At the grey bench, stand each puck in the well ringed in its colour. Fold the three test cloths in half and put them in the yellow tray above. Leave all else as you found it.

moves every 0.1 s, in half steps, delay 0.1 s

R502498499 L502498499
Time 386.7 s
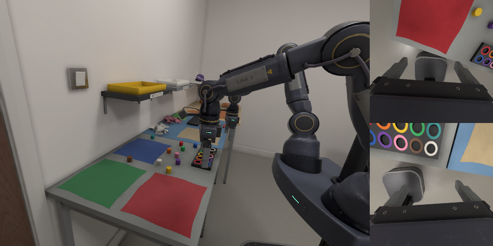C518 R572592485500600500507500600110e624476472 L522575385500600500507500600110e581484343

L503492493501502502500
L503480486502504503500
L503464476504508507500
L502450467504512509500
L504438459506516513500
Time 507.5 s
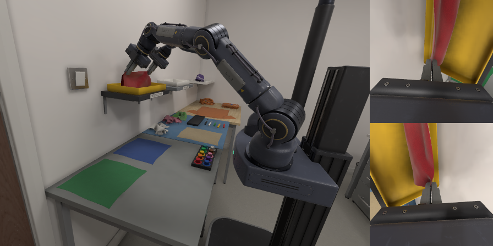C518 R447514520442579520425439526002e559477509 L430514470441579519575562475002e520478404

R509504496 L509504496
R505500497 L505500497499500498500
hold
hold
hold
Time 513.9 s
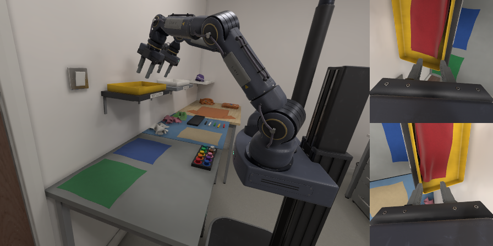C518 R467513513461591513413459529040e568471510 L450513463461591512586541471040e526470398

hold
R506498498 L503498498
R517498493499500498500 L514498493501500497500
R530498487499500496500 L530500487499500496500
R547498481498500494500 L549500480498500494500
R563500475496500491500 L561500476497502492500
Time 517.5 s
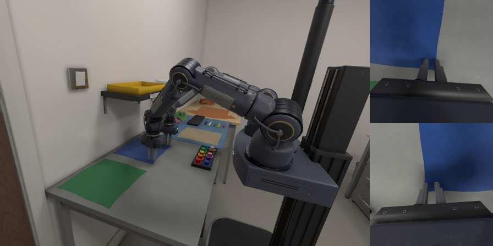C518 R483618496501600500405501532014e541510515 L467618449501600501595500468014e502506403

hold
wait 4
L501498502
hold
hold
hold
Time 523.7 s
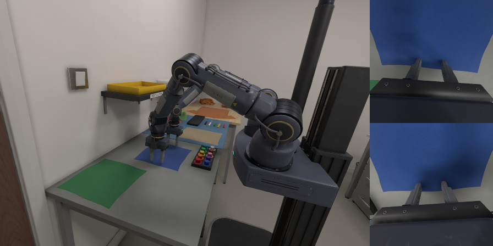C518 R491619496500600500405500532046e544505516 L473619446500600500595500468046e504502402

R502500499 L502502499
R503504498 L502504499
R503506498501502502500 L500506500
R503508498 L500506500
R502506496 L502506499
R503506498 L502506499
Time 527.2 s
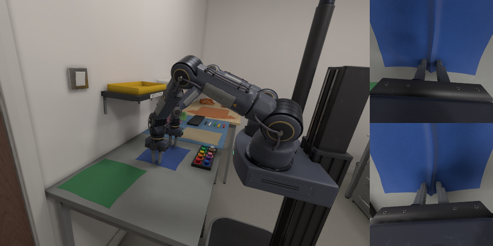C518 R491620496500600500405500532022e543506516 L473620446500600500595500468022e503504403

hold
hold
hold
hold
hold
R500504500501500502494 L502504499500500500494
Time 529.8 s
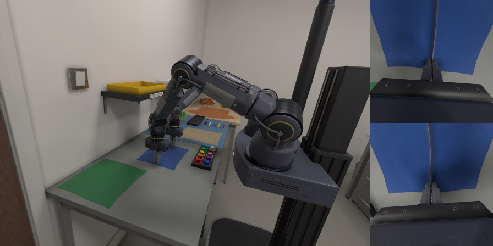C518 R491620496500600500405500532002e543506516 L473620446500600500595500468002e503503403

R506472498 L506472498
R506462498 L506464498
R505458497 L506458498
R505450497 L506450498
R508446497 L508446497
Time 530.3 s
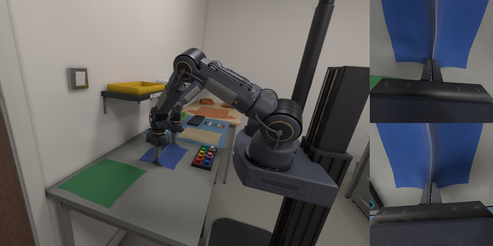C518 R492612495500600500405499532002e546501516 L474612446500600500595500468002e505498401

R511442498 L509442496
R512444497499500498500 L513442494
R514444496 L514444496
R517444496 L518446495
R518444495 L521446496
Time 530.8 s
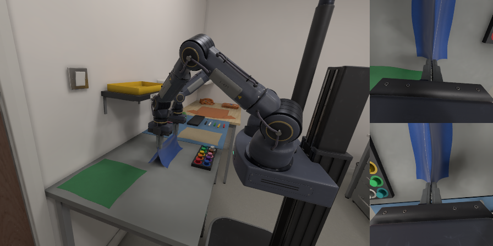C518 R495598495500600500405500532002e552491516 L477598445500600500595501468002e510488397

R520448494 L523450492
R520454494 L522454493
R520462494 L521460496
R517468496 L519466497
R514472496 L517472496
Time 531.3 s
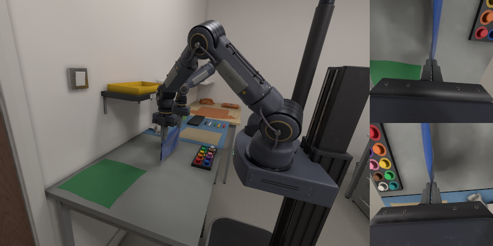C518 R499586494500600500405500532002e559483516 L482586444500600500595500468002e515479392

R508484497 L509484496
hold
hold
hold
hold
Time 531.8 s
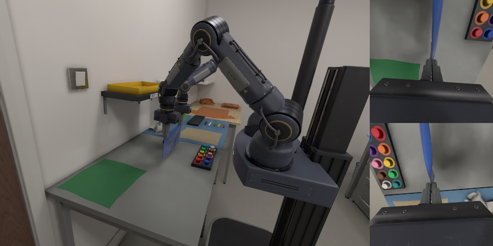C518 R500583493500600500405500532002e561480516 L483583444500600500595500468002e517476391

hold
R503484501501500502500 L502484499501500502500
R504468502502500506500 L503468501501500504500
R506454501503500508500 L506454501503500508500
R506448501503500508500 L506448501503500508500
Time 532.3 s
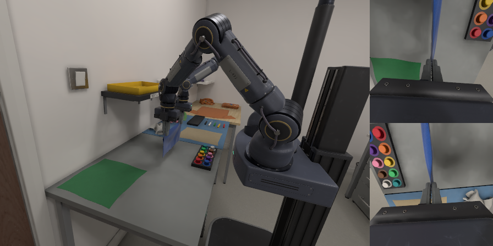C518 R500579494498600501405497532002e563478516 L484579444498600501595502468002e519475390

R504438502504500509500 L504438502504500509500
R504428502505500511500 L505428504503500512500
R507420503503500512500e551466497 L508420504503500512500
R508414504504500514500e555468497 L508414504503500512500
R508410504504500514500 L506408506504500514500
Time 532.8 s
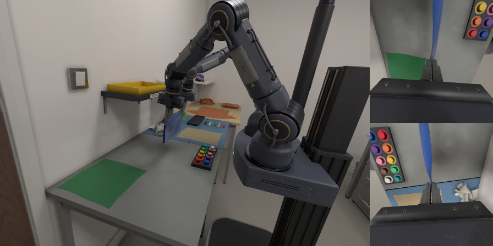C518 R501564494489599504406489532002e574469514 L485564445489599504594511468002e528466385

R507410503504500514500 L505410504505500516500
R505406504504500514500 L505408504505500516500
R506406506505500516500 L505408504504500514500
R506408506507500514500 L506408506504500514500
R507410503504500514500 L506410506504500514500
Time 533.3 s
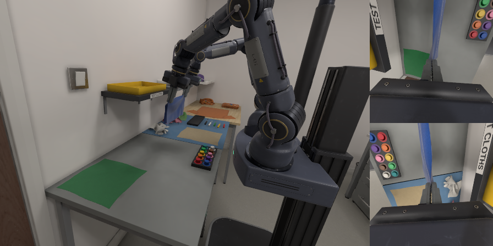C518 R503538496475596509409474531002e590461510 L486538446476597508591526469002e539458378

R503410505504500514500 L503410505505500516500
R500410507505500516500 L500410507505500516500
R494408509507500517500 L494408509505500518500
R485408510508500519500 L486408512506500520500
R474410515507500522500 L474410515507500522500
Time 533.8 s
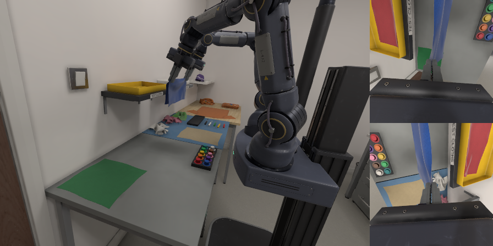C518 R502514498462592513413460530002e601457506 L485514449462591513587540470002e547455374

R464418519507500522500 L463418520507500522500
R447430525507500522500 L446432524506500520500
R434446527508500519500 L434446527506500520500
R422464530507500517500 L422464530507500517500
R416478529507500517500 L416478532507500517500
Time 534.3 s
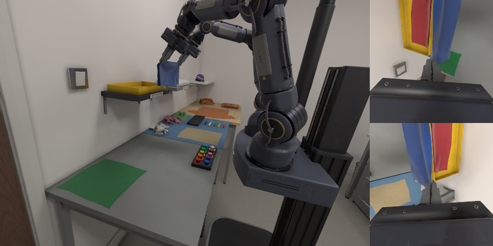C518 R489496504447583518422444527002e599457506 L472496455447583518578556473002e546455377

R414492530507500517500 L414494530505500516500
R414500530505500516500 L414500530505500516500
R414504530505500516500 L414504530505500516500
R414504530505500516500 L414504530505500516500
R418502528504500514500 L418504528505500516500
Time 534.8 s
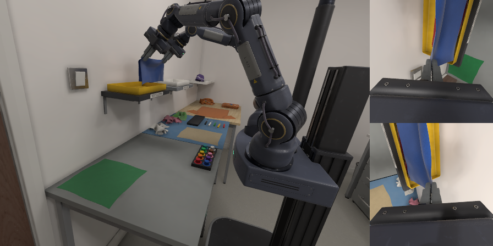C518 R466496513436574522430433524002e583462508 L449496463437574521570567476002e536461389

R421502529504500514500 L419502527505500516500
R426504525504500514500 L426504525504500514500
R435502521504500514500e446536505 L433502523505500511500
R444500518505500511500 L444502518504500509500
R453500516503500508500 L453500516504500509500
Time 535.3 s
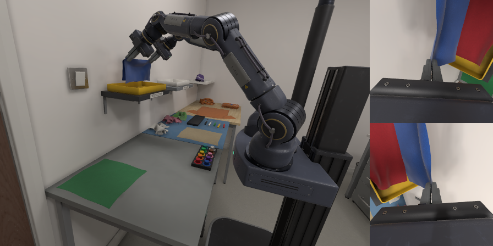C518 R447497520429566524438425521002e567470509 L429497470429566524563575479002e526471400

R462500511503500508500 L463500513503500508500
R469500511502500506500 L471500510502500506500
R478500507502500506500 L478500507502500506500
R488500503 L488500503
R496498501 L494498499
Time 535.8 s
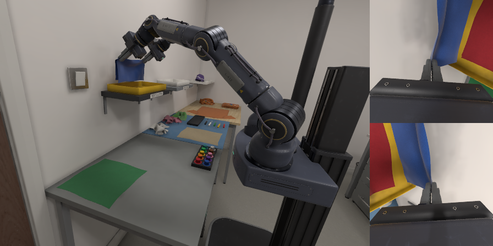C518 R438497523426562525441421520002e559476508 L420498474426562525559578480002e521479407

hold
hold
hold
hold
hold
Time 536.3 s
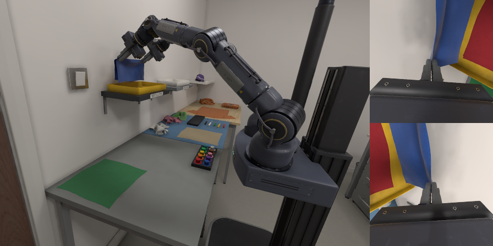C518 R437497523425562525442421520002e558477508 L420497474425562525558579480002e520480407

L505498497
hold
hold
hold
hold
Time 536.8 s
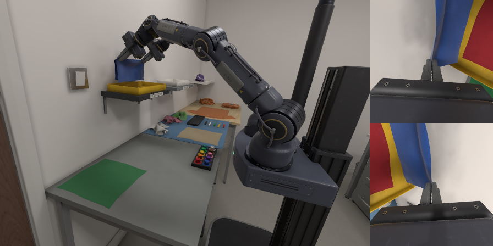C518 R437497523425562525442421520002e558477508 L420497474425562525558579480002e520480407

hold
hold
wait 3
R502502499 L501504497
R498506501 L499508498
R496512501 L496514501
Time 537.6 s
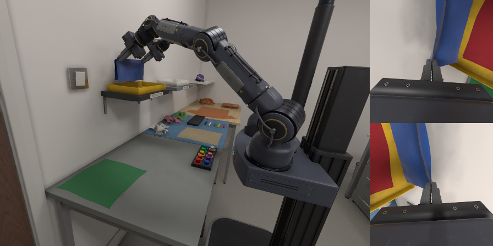C518 R437497523425562525442421520002e558477508 L420498474425562525558579480002e520480407

R494518502 L494518502
R492522503 L493522500
R492526503501500497500 L491524501
R491528501 L491528501501500497500
R494530499 L496530501
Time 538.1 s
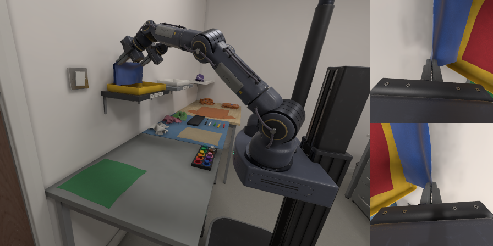C518 R435503524426562525441422520002e556479508 L418503474425562525559579480002e519482408

R508526497498500494500 L509528496498500494500
R522522493497500488500 L522524490495500489500
R531520489495500484500 L530520487496500486500
R531520489496500486500 L531520489496500486500
R531520489496500486500 L531520489496500486500
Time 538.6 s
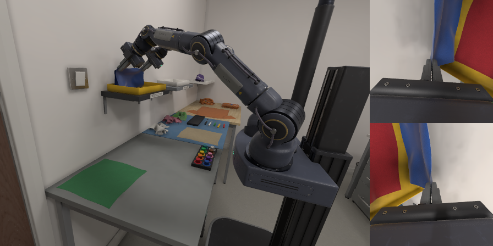C518 R437510523431568524435427521002e556480509 L420510474430568524564574478002e518482407

R530520487496500486500 L531520489495502484500
R528520488496500486500 L528520488496500486500
R525518491495500489500 L526518488497500488500
R522516493496500491500 L521514491496500491500
R517512493497500492500 L517512493497500492500
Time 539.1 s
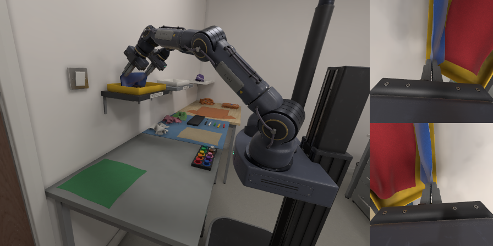C518 R443515521438576521428435524002e558478510 L426515471438576521572565476002e519480404

R513508494498500494500 L514510496498500494500
R509504496499500496500 L508504494
L505500497499500498500
L503500498
hold
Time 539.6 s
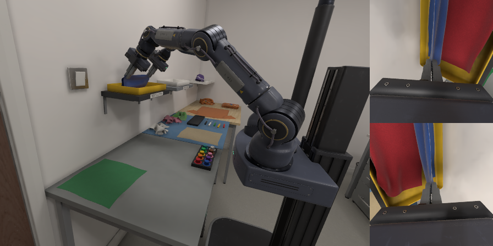C518 R446518520443580520424440525002e559478510 L429518470443580520575561474002e519479404

hold
hold
hold
R505502497499500498500 L507502496499500498500
R508506494498500497500 L511506495499500496500
R514510493497500495500 L517510493499500496500
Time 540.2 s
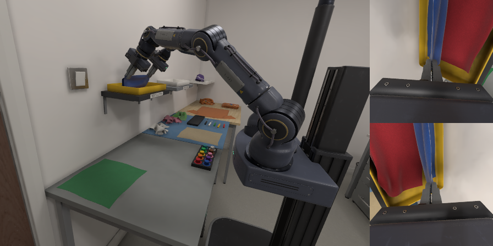C518 R447518520444580519424440525002e558478510 L430518470443580519576560474002e519479404

R517512493498500494500 L521514491498500494500
R521516491497500492500 L522516490497500492500
R524522489496500491500 L527520490498500489500
R527526490495500489500 L528524488497500488500
R527524490496500491500 L527526490496500491500
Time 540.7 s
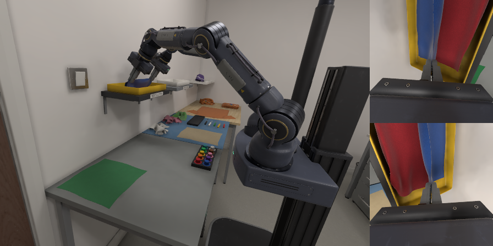C518 R451523518449584517420446527002e560478511 L435523468449584518580554473002e520477402

R523524492496500491500 L523526492497500492500
R522522493497500492500 L521522491498500494500
R516520495498500494500 L516518492498500494500
R513514494 L513516494
R508510494499500498500 L511512495498500497500
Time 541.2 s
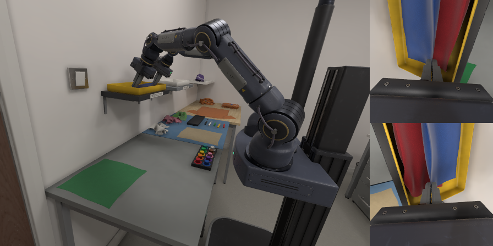C518 R456529517455588515417452528002e561477512 L440529466454588516583548472002e520476399

R505504497499500498500 L508506497
hold
L503500498
R503498498
hold
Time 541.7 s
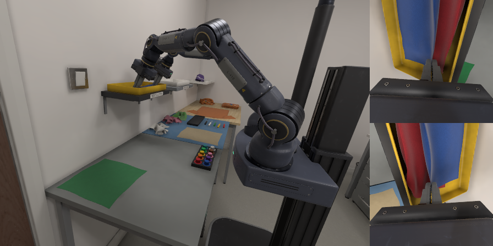C518 R457530516456589514416453529002e562477512 L441531466455588515583547471002e520476399

hold
R502498499500500500512 L502498499500500500512
hold
hold
hold
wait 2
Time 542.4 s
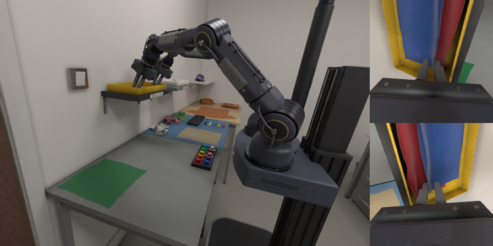C518 R457530516456589514416453529014e562477512 L441530466455588515583547471014e520476399

R505492497 L505494497
R507486496 L507488496
R511478495 L511478495501500497500
R514474496502500499506 L514474496501500497506
R517466493501500497500 L516466495501500497500
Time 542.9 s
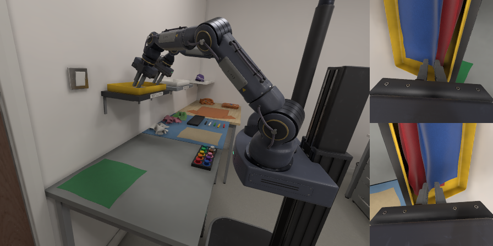C518 R458527516456589514416454529014e563476512 L442528466456589515584546472014e521475399

R521462491501500497513 L519462492499500498513
R523460492499500496500 L522460493498500497500
R525460491499500496508 L523460492498500494519
R525464491499500496500 L522462490
R522468490499500496506 L521466491499500496507
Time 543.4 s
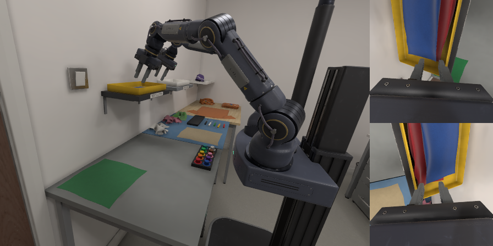C518 R463518514459590514415456529033e566473510 L447518464459590514586543471033e523473398

R519472492498500497500 L517472493498500497500
R516478495498500497507e499502503 L514478496498500497506
R512486497 L509484496
R508490497 L507488496
R505494497
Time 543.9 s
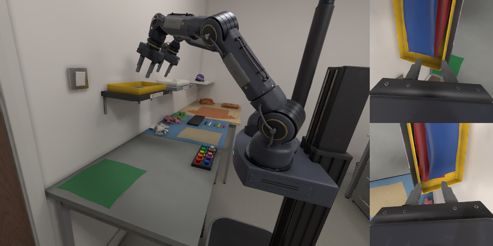C518 R467512513461591513414459529046e567471510 L450512463462591513587541471046e525471398

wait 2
L502498499
hold
R505498497 L505498497
R514500488499500498500 L516500487499500498500
R527500480499500496500 L527500480499500496500
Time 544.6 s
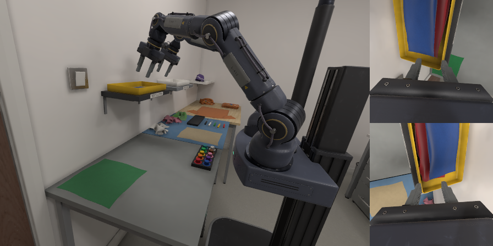C518 R468512513461591513414459529046e568471510 L451512463462591513587540471046e525471398

R542500470498500494500 L542500470498500494500
R554502459496500491500 L556502458496500491500
R568504450495500489500 L570504449497500488500
R576508440496500486494 L576508440496500486495
R576518430496500486500 L576518430496500486500
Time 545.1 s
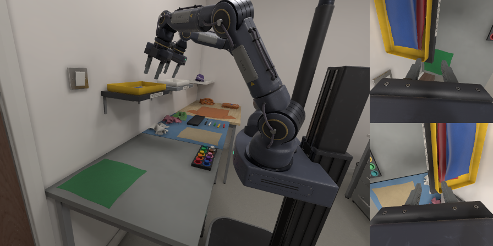C518 R481513503468594511411466530046e575466510 L464513453469594511589533470046e531464388

R571530422495500484489 L572530424495500484489
R558542421495500484500 L558542421495500484500
R544554421493500486491 L542554422496500486495
R525564421491500489500 L526564423497500488500
R511572423488500493494 L514572426496500491495
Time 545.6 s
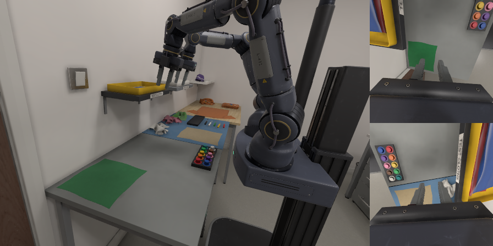C518 R495524483480598506407479532030e581462507 L478524434480598507593521469030e540458372

R496576428489500495500 L498576432497500492500
R488580431489498495495e444528499 L487580434497500492494
R480580434491498497500 L481580436497500492500
R478578438492500498495 L480580441498500494495
R478580438492500498500 L479582439498500497500e468520485
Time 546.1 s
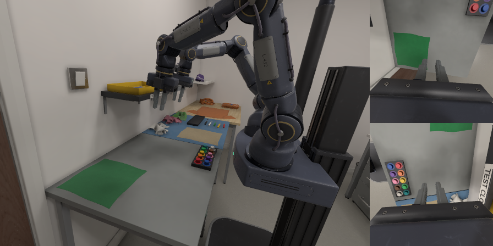C518 R493544465484599497406486533014e569467505 L476544417488599505594513468014e539459365

R478580438491498497500 L478580438498500497500
R476580439492498498500 L477580441497500495500
R475582437492500498500 L477580441498500494500
R477580436492500498500 L477582441499500496500
R476578439492500498500 L477578441498500497500
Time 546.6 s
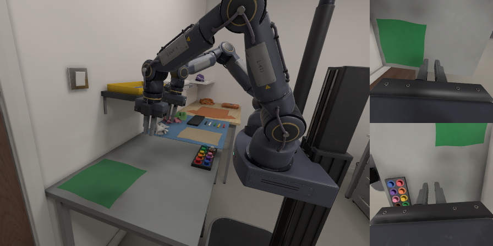C518 R486566449487599490406491533014e553477500 L470566401492600503594508468014e531465362

R477578441491498497500 L479580442497500495500
R474580443491498497500 L475580444498500494500
R472580444489500498500 L474580446498500494500
R471582442489500498500 L472582444497500495500
R468582444489498498500 L469582446497500495500
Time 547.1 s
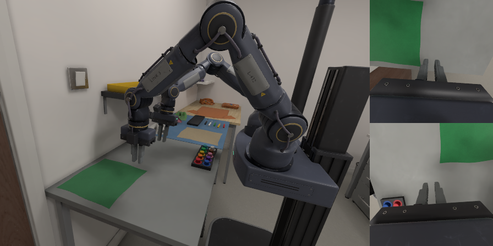C518 R479587434491598482406497533014e539492491 L463587386498600501595503468014e519476359

R464578449492498498500 L465580451498500497500
R459580455 L460582457499500498500
R454578466 L454578466
R449570481 L449568481
R446556495 L446556495
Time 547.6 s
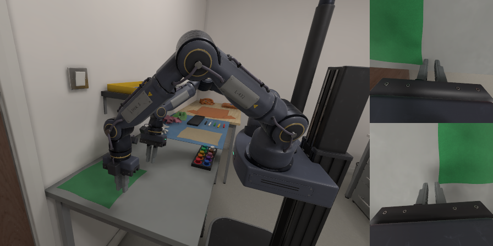C518 R468608422493597477405500532014e528513480 L452609375501600500595500468014e506493356

R453538505 L453540505
R464528507 L464528507
R476518507 L476518507
R485512503 L484510505
R494504502
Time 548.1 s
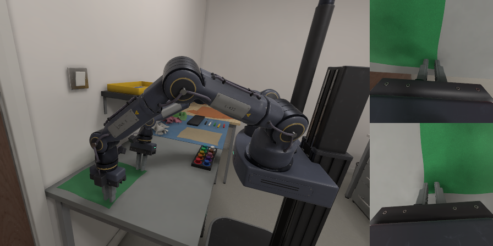C518 R457617422493597477405500532014e525529472 L442618375501600500595500468014e499508359

hold
L503498501
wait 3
R502498503 L502498503
L501496504
hold
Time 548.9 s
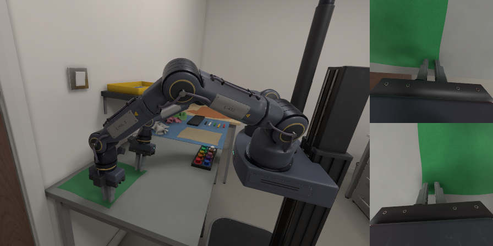C518 R457618422492597477405500532014e525531471 L441618375500600500595500468014e499509359

hold
L503498501
hold
L503500501
R504500502
R504504502 L502504499
R504506502 L502506499
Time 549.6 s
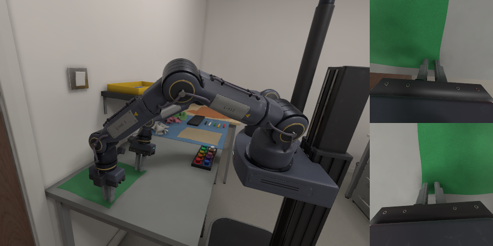C518 R457618423492597477405500532014e525531471 L441619376500600500595500468014e499509359

R503508501 L502508499
R501506502500502500500 L501506502
R501504502 L501504502
R504502502 L501502502
R506502501 L503502501
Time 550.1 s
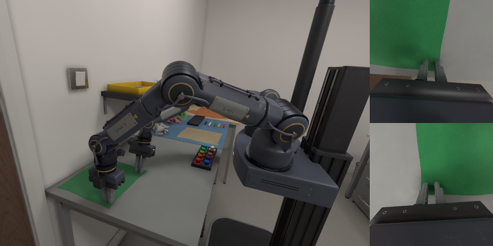C518 R457620423492597477406500533014e525532470 L441620375500600500595500468014e498510359

R509502499 L506502498
R515502497 L514504496
R523502495 L522502493
R529502493e502490518 L532504491
R537502490 L537504490
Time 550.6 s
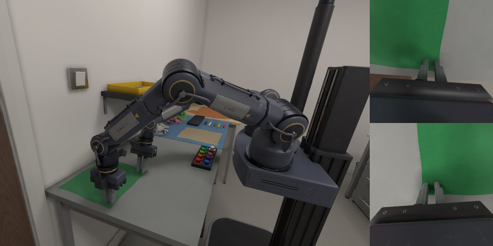C518 R459620422492597477406500533014e525530472 L443620375499600500595501468014e499509359

R542502487 L543504486
R548502485 L549504484
R552502485 L553504482
R554502484 L556504482
R554502484 L557504481
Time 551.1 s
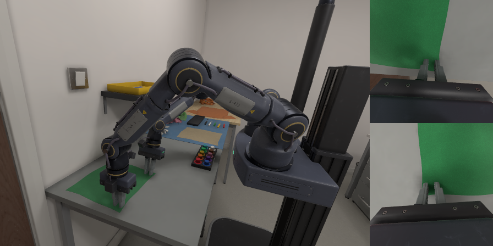C518 R469620419492597477406499533014e526524475 L453620372499600500595501467014e502503355

R556502482 L557504481
R556502482 L557502481
R556502482 L559502480
R554502484 L557502481
R552502485 L554502484
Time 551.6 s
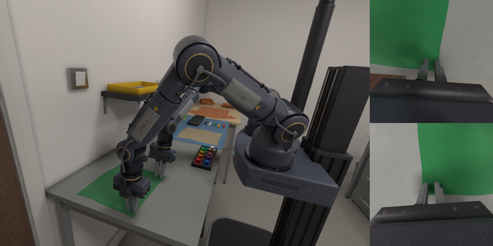C518 R482620415491597477406499533014e527516475 L465620367499600500595501467014e506496352

R551502483 L552502485
R543502486 L546504486
R538502489 L540502488
R532502491 L534502490
R526502492 L528502491
